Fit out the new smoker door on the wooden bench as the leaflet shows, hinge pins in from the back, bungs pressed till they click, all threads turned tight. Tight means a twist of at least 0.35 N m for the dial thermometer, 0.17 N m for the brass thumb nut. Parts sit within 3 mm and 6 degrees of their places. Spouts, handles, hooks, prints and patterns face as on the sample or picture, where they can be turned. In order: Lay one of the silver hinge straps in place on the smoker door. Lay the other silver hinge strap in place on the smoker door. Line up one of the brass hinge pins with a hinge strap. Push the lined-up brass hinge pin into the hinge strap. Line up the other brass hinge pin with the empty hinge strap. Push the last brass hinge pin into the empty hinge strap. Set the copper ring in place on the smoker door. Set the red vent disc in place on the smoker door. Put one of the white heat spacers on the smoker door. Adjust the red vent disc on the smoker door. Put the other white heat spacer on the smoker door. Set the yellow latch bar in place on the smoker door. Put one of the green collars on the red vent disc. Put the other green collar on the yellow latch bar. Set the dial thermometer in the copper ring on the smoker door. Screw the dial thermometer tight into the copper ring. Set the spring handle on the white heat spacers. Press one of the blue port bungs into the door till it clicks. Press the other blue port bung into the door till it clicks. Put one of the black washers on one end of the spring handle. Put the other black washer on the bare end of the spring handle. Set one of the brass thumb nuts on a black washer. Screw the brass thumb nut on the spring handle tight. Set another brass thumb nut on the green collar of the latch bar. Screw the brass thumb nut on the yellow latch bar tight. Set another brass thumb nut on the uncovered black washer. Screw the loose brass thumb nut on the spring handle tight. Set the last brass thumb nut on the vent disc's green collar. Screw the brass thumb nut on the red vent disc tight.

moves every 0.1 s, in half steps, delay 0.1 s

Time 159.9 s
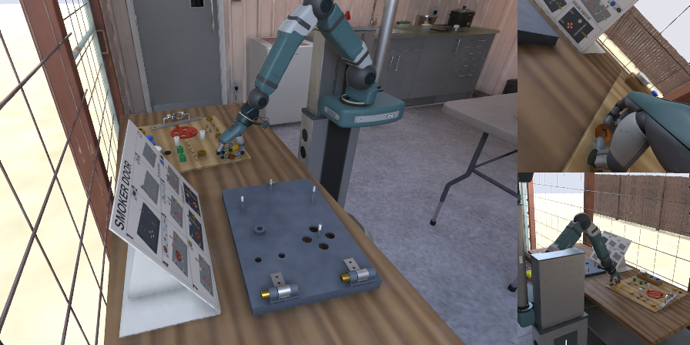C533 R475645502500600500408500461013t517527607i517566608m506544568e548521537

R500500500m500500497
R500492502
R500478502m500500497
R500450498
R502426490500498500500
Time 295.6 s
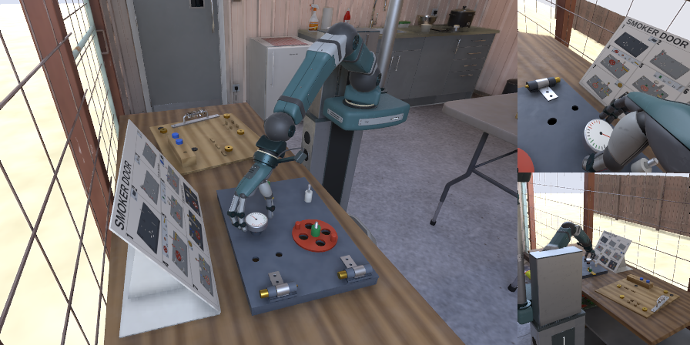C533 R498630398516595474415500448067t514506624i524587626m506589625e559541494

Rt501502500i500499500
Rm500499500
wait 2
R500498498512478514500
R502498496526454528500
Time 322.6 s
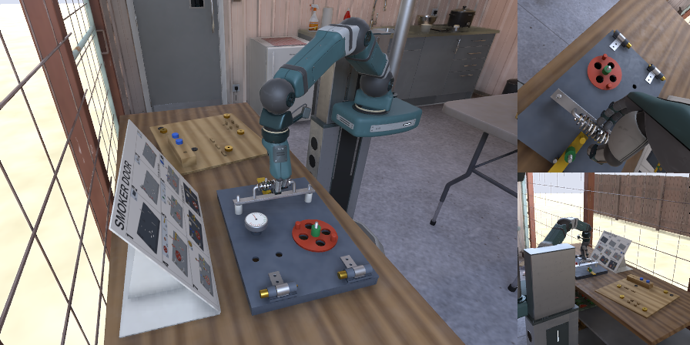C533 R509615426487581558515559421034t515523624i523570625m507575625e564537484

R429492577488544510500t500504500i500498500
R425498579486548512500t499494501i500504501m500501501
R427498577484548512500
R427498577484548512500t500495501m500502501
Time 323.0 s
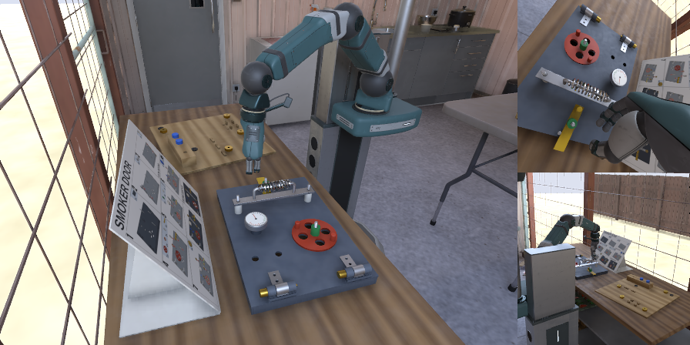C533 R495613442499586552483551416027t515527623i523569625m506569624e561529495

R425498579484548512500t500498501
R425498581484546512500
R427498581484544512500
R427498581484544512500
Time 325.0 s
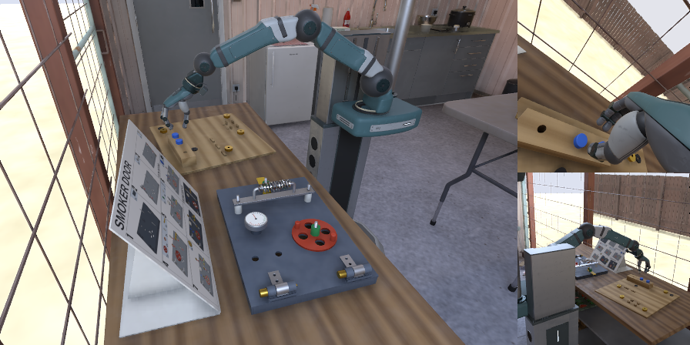C533 R427618513500600500401500488032t515524625i523570625m506570625e539537531

hold
R500516498
R502534494
R502550490
R502556492
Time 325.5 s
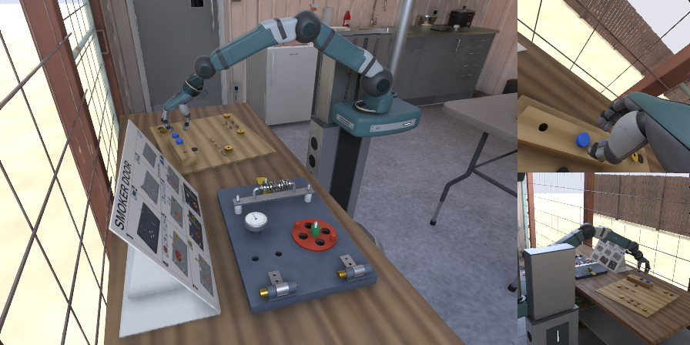C533 R428622512500600500401500487032t515524625i523570625m506570625e537539530

R500544496
R500526498
R502512500
hold
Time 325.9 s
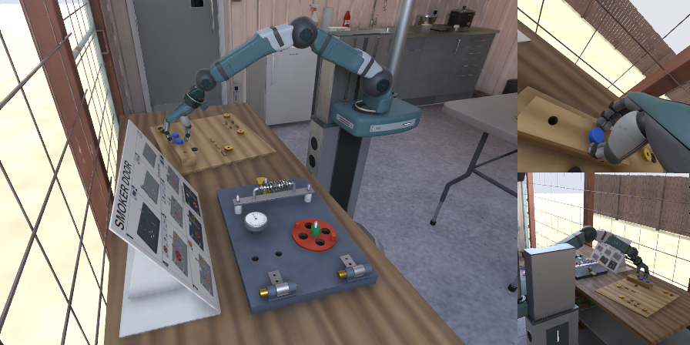C533 R428631512500600500401500487032t515524625i523570625m506570625e536542530

R500500500
Rt500506500i500496500m500495500
hold
Rt500506500i500496500m500495500
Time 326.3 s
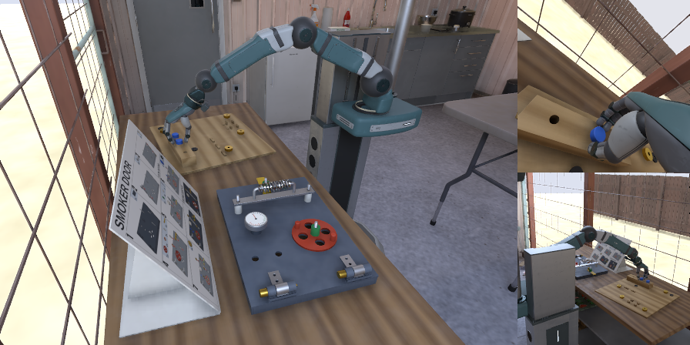C533 R428631511500600500401500487027t515526625i523568625m506568625e536542529

Rt500505500i500496500m500495500
Rt500500499i500496500m500499500
Rt500499500i500495500
Rt500505499i500499500m500498499
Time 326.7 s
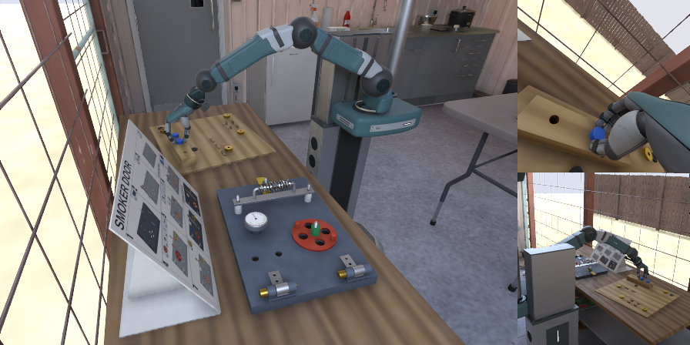C533 R428631511500600500401500487021t515528625i524564626m506565626e536542529

Rt501510498i500499499m500495499
Rt501511498i500498499
hold
Ri499496499m500495498
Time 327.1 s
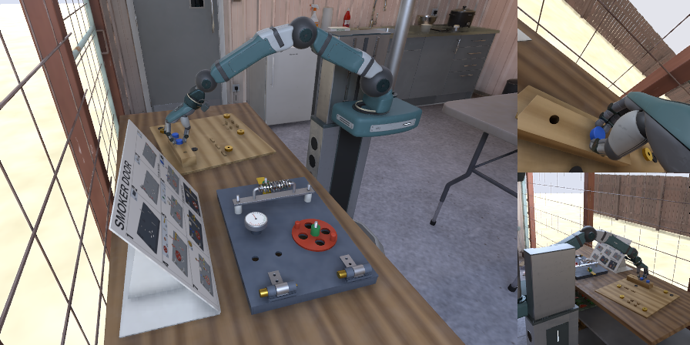C533 R428631512500600500401500487019t515531625i524565625m507564626e536542529

hold
Rm499494498
R500498500t501510497
R500490500
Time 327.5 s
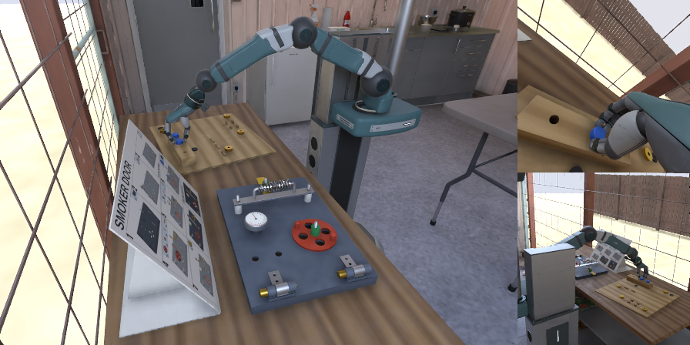C533 R428631512500600500401500487019t515531625i524565625m506564626e536542529

R500476498
R504452496500498500500t500510497
R508430490i500495498m500494497
R518420476500496500500
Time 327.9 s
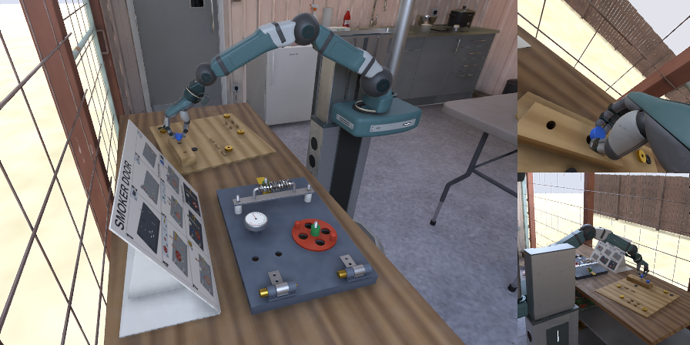C533 R428623511500600500401500487018t516531624i523565625m506564626e537539530

R533422461500492500500t500511497i499495499
R549448439500488500500
R561476425500486500500
R565494417500486498500t501512497m500494498
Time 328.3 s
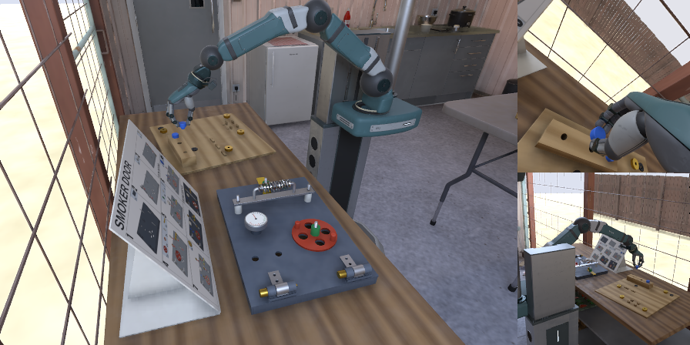C533 R437610500499600500402499480018t515531624i523564625m506564625e545529527

R565500415500484498500
R565500415500484500500
R564500413500484500500
R562500409500482498500
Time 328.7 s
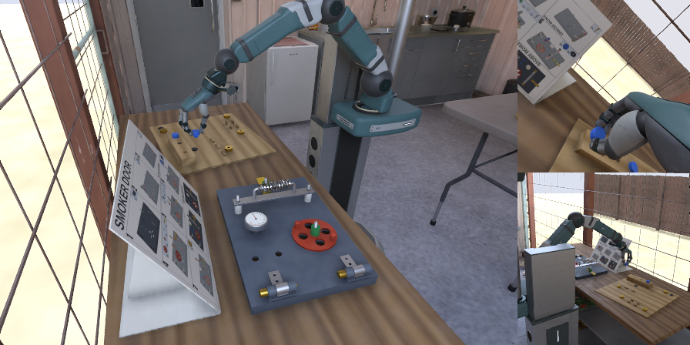C533 R453609480499600500406500467018t515531624i523564625m506564625e555521520

R558500407500482498500
R554500407500482500500
R552500405500482500500
R550500403500482498500
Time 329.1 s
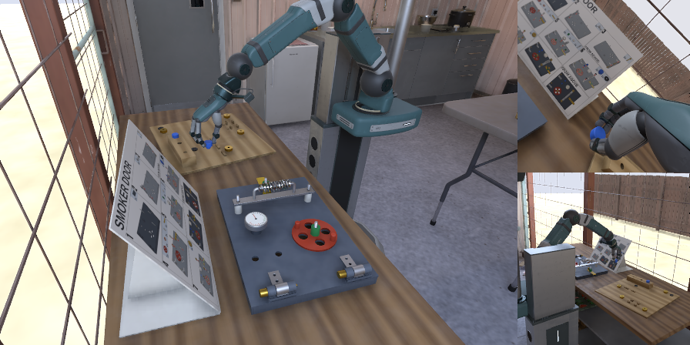C533 R464609460500600500411500454018t515531624i523564625m506564625e559519513

R546500401500482500500
R544500399498482500500
R544500399498484500500
R544500401500484500500
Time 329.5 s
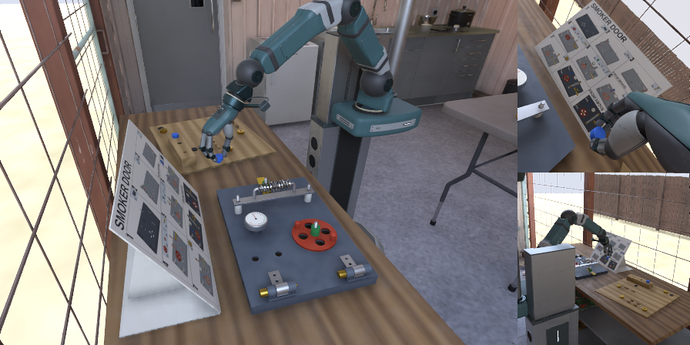C533 R474609439500600500418500442018t515531624i523564625m506564625e561522505

R544500401500482500500
R542498401500484500500
R544502401500484500500
R544508401498484500500
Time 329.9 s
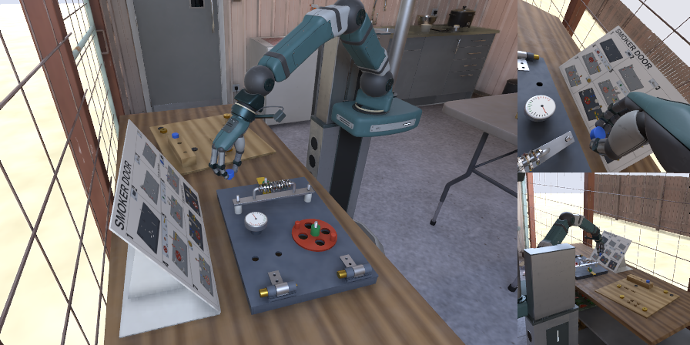C533 R482609420500600501426501433018t515531624i523564625m506564625e562525498

R544512401498484500500
R542520403500486500500
R540528407500486500500
R537534415498488500500
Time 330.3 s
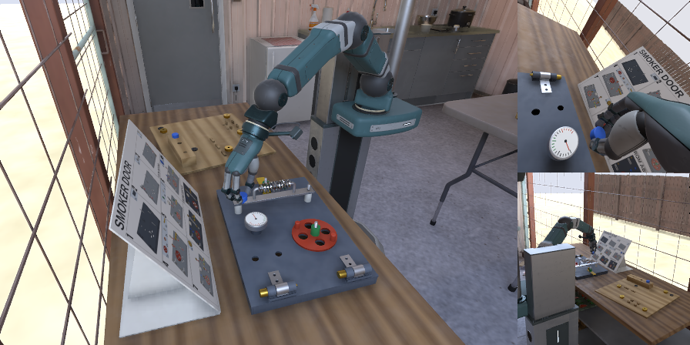C533 R492614396501600501435501424018t515531624i523564625m506564625e563537485

R533534427498490500500
R523528450498492500500
R515518470
R506508486498498500500
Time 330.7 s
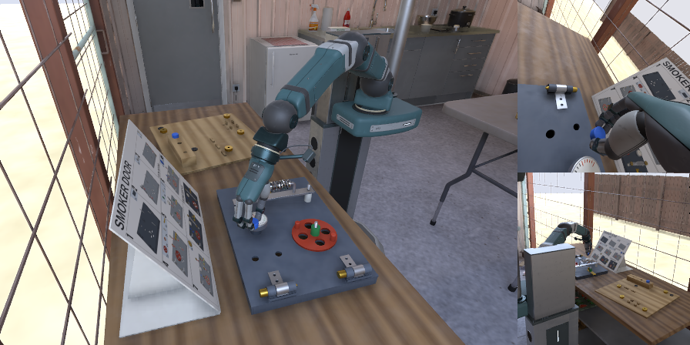C533 R497620384500600500439501420018t515531624i523564625m506564625e563546478

hold
hold
hold
B504500499
B514500497
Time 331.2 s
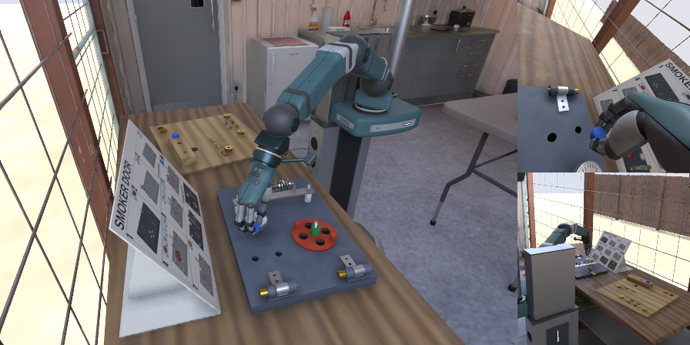C533 R497620384500600500440500420018t515531624i523564625m506564625e563547477

B525500495
B526500495
B516500497
hold
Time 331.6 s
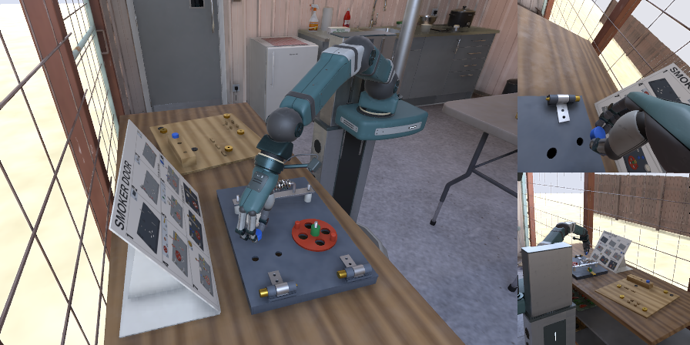C533 R498621375500600500439500421018t515531624i523564625m506564625e565547469

hold
hold
hold
hold
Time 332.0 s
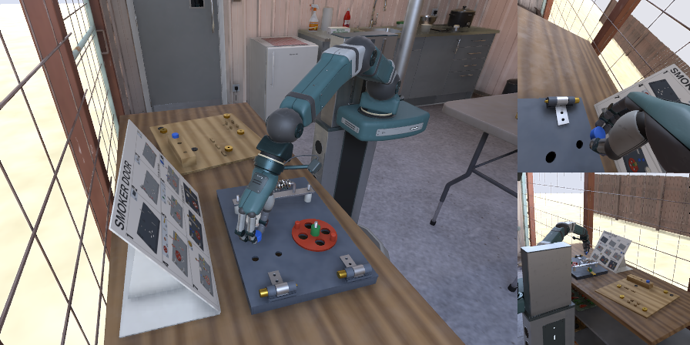C533 R498620376500600500439500421018t515531624i523564625m506564625e565547469

hold
R500510500500500500500
R500524502
R500536502t500511497i499494498
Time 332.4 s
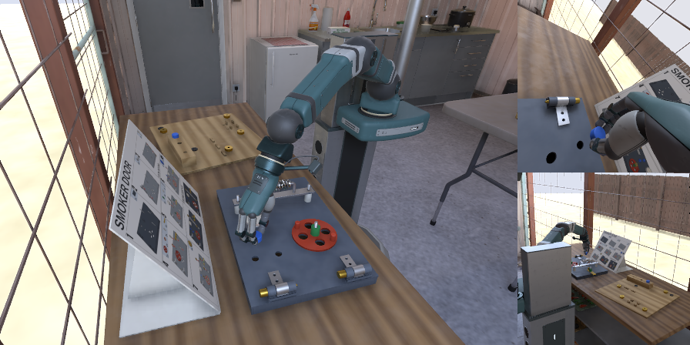C533 R498622376500600500439500421018t515531624i523564625m506564625e565548469

R500542502
R500534500
R500522500
hold
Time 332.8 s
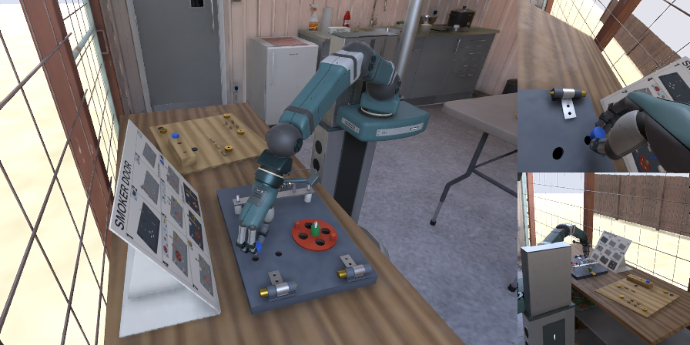C533 R498629376500600500439500421018t515531624i523564625m506564625e564550468

hold
hold
R498510500
R498520500
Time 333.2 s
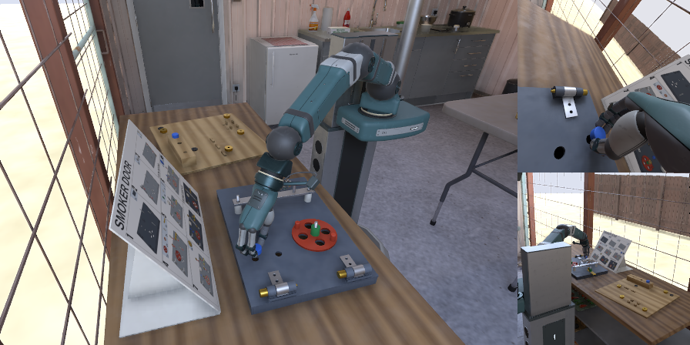C533 R498631376500600500439500421018t515531624i523564625m506564625e564551468

R500520500
R500514502
R500508502
hold
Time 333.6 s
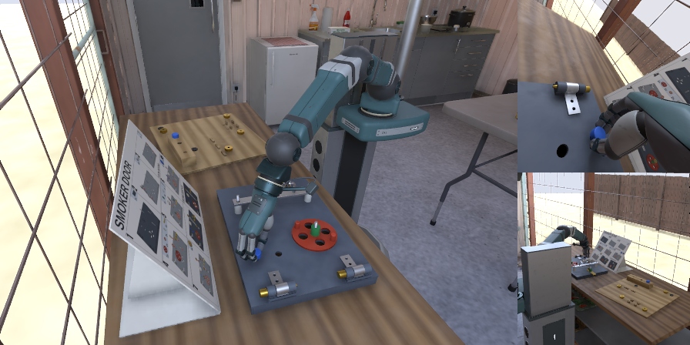C533 R498634376500600500439500421018t515531624i523564625m506564625e564552467

hold
R500502500t501521493i499490497m500489496
Rt503534485i498484494m499483492
R500508500t504538481i498481493m499480490
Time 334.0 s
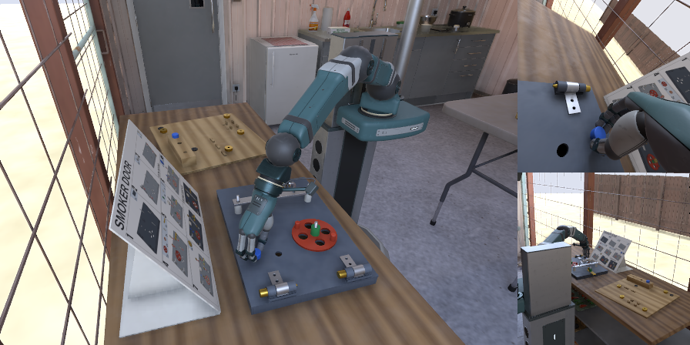C533 R498634376500600500439500421017t515532624i524563625m506564625e564552467

R500514500t505538481
R500520500i497481493m499479490
R502528500
R502534500
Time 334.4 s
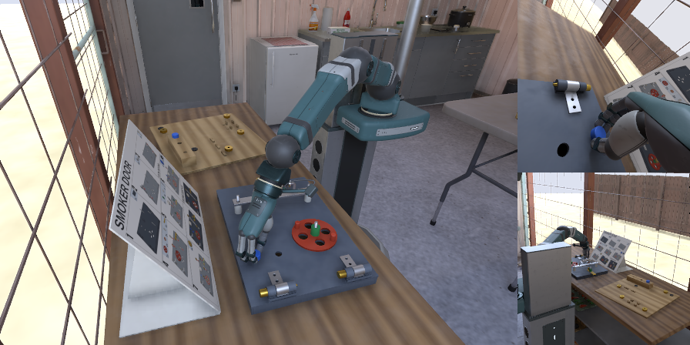C533 R497635376500600499439499421016t514532624i525562625m508564625e563553467

R502542500
R502542500t506539480i496483493m497480490
R502546500
R502548500
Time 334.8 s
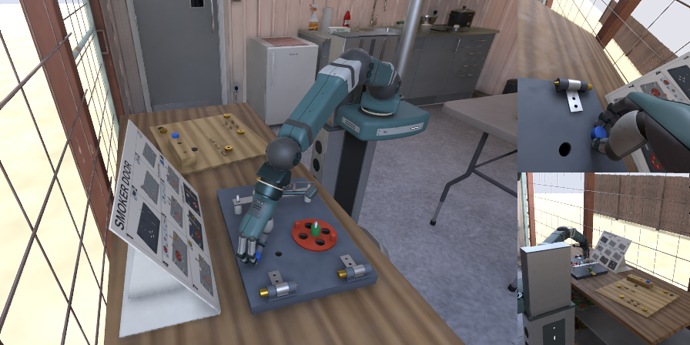C533 R498637376499600499439499421015t513533623i524563625m505564625e563554467

hold
hold
R500536500
R500524500
R500514502500500500500
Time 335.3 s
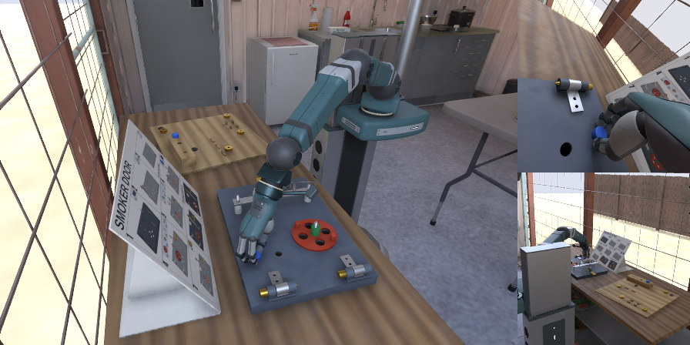C533 R498637376500600500439499421015t513533623i524563625m505564625e563554467

R500504502t505529488i498486496m500485494
R500502500t502510497i499495499m500494498
R500502500t500499500i500501500m500501500
R500502500t500497500i500503500m500503500
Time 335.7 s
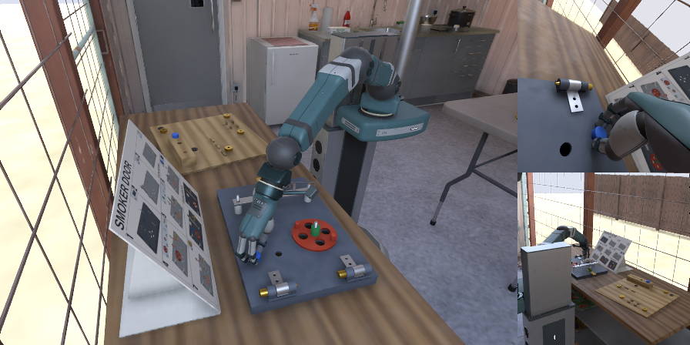C533 R498636376499600499439499421016t513532624i524563625m504564625e564553467

R500498502t500496500i500505500m500505500
R500484502t501492500i500507500m501506500
R500466500t502493500i499506500
R500462500t502496500i499501500m501501500
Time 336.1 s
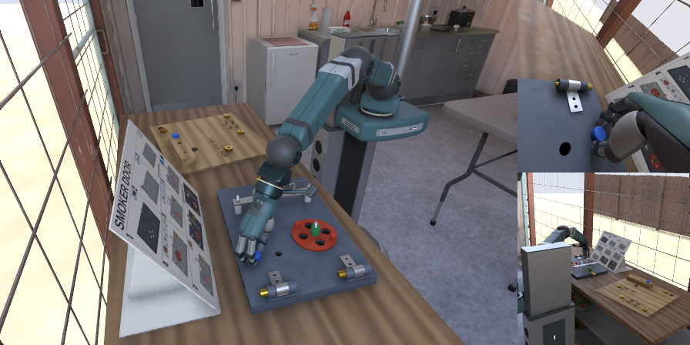C533 R498634377500600499439499421029t513526624i524570625m505570625e564551468

R500468500m501499500
R500484500t501501501i500498500
R500496500
hold
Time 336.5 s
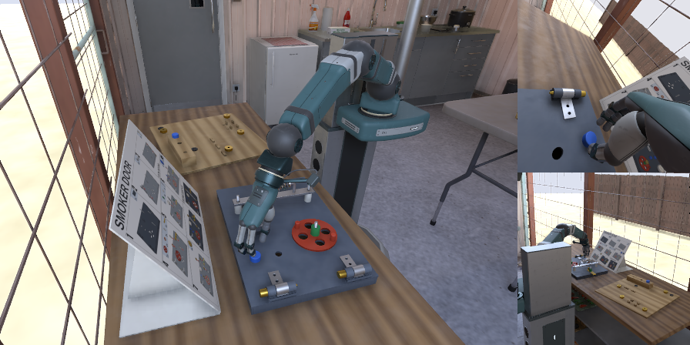C533 R498629377500600499439499421031t515524624i524570625m506570625e564549468

hold
R500500500
hold
hold
R498502500
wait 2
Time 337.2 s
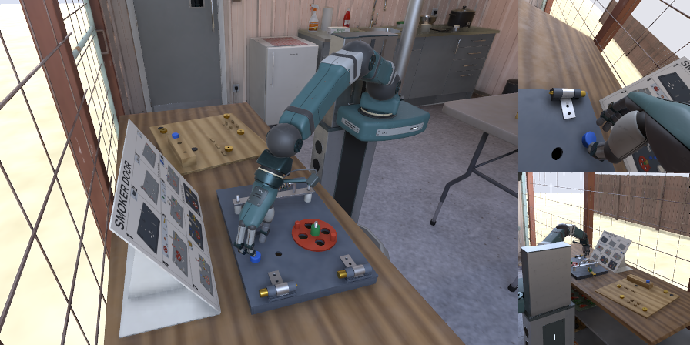C533 R498629376500600499439499421030t515524625i524569625m506570625e564550468

hold
R498482504t500499500i500501500
R494462512502502500500
R490438526502504498500
R483424542500506500500
